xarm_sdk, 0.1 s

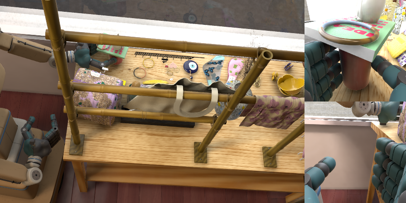R 217 107 734, -9 99 -7, 100 9 3, 77, tips 0 -54 180, 43 49 183, 14 49 183, -14 49 183, -43 49 183. L 460 496 823, 94 34 -3, 35 -94 4, 58, tips 0 44 180, 43 -40 183, 14 -40 183, -14 -40 183, -43 -40 183. Camera 646 -526 2448, 3 44 -90, 98 15 11
right.set_servo_cartesian([217.2, 107.1, 733.8, 159.7, -85.7, 115.4])
right.set_gripper_position(418)
right.move_thumb(0.0, -53.5, 180.3)
right.move_index(42.7, 49.1, 183.1)
right.move_middle(14.2, 49.1, 183.1)
right.move_ring(-14.2, 49.1, 183.1)
right.move_little(-42.7, 49.1, 183.1)
left.set_servo_cartesian([460.5, 496.1, 822.9, 126.3, -87.1, 74.0])
left.set_gripper_position(315)
left.move_thumb(0.0, 44.0, 179.5)
left.move_index(42.7, -39.9, 183.4)
left.move_middle(14.2, -39.9, 183.5)
left.move_ring(-14.2, -39.8, 183.4)
left.move_little(-42.7, -39.8, 183.4)

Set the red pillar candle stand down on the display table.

right.set_servo_cartesian([217.1, 107.0, 734.0, 159.5, -85.7, 115.6])
right.set_gripper_position(417)
right.move_thumb(0.0, -53.0, 180.3)
right.move_index(42.7, 49.5, 183.1)
right.move_middle(14.2, 49.5, 183.1)
right.move_ring(-14.2, 49.5, 183.1)
right.move_little(-42.7, 49.5, 183.1)
left.set_servo_cartesian([461.4, 497.1, 820.5, 153.4, -86.6, 46.9])
left.set_gripper_position(234)
left.move_thumb(0.0, 20.3, 173.7)
left.move_index(42.7, -28.1, 181.4)
left.move_middle(14.2, -28.1, 181.4)
left.move_ring(-14.2, -28.0, 181.3)
left.move_little(-42.7, -26.8, 180.4)
